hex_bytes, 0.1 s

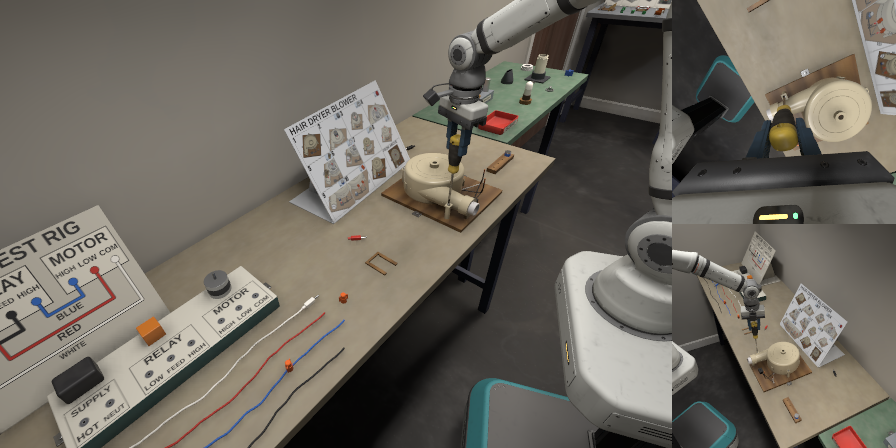R 259 463 818, 0 100 0, -44 0 90, 32. Base. Camera 701, -5 64 77, 100 8 0

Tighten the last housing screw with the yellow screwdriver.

7FB7F98007FE802527CDF800800800
